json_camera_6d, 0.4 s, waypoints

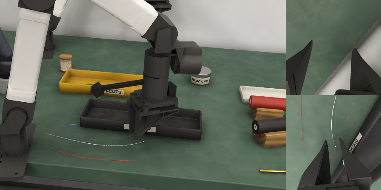R -20 86 890, -7 89 45, -41 -44 80, 24. L -11 -267 1368, -8 89 44, -21 -45 87, 75. Camera 1389, 5 -87 -48
{"right": {"position": [-0.020, 0.086, 0.890], "rotation": [-0.908, 0.134, -0.398, -0.414, -0.437, 0.798], "gripper": 0.024}, "left": {"position": [-0.011, -0.267, 1.368], "rotation": [-0.974, 0.028, -0.226, -0.214, -0.448, 0.868], "gripper": 0.075}}

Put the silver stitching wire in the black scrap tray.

{"right": {"position": [-0.021, 0.105, 0.900], "rotation": [-0.908, 0.133, -0.398, -0.414, -0.437, 0.798], "gripper": 0.024}, "left": {"position": [-0.011, -0.266, 1.368], "rotation": [-0.974, 0.028, -0.225, -0.214, -0.448, 0.868], "gripper": 0.075}}
